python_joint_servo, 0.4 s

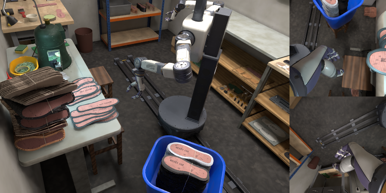R joints 75 106 -77 118 -106 56 33, 458 -562 884, 92 -24 -31, -30 7 -95, 21, tips 15 29 124, 21 65 126, 5 65 126, -12 65 121, -28 68 109. L joints 85 111 -105 132 -118 85 29, 278 539 751, 56 31 -77, 82 -14 55, 39, tips 15 -20 125, 21 -74 125, 4 -74 125, -13 -75 121, -28 -77 109. Torso joints 538. Base. Camera -236 1547 1706, 29 -70 -65, -90 -43 6
right.servo_j([1.305, 1.856, -1.349, 2.063, -1.843, 0.969, 0.576])
right.gripper.move(0.021)
right.move_thumb(0.015, 0.029, 0.124)
right.move_index(0.021, 0.065, 0.126)
right.move_middle(0.005, 0.065, 0.126)
right.move_ring(-0.012, 0.065, 0.121)
right.move_little(-0.028, 0.068, 0.109)
left.servo_j([1.483, 1.945, -1.825, 2.307, -2.066, 1.481, 0.509])
left.gripper.move(0.039)
left.move_thumb(0.015, -0.020, 0.125)
left.move_index(0.021, -0.074, 0.125)
left.move_middle(0.004, -0.074, 0.125)
left.move_ring(-0.013, -0.075, 0.121)
left.move_little(-0.028, -0.077, 0.109)
torso.move(0.538)
base.move(0.000, 0.000, 0.000)

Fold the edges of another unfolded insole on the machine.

right.servo_j([1.307, 1.856, -1.346, 2.063, -1.840, 0.972, 0.574])
right.move_thumb(0.015, 0.028, 0.124)
right.move_index(0.021, 0.066, 0.126)
right.move_ring(-0.013, 0.065, 0.122)
right.move_little(-0.027, 0.067, 0.109)
left.servo_j([1.428, 1.712, -1.906, 2.230, -2.259, 1.633, 1.393])
left.move_thumb(0.015, -0.020, 0.124)
torso.move(0.537)
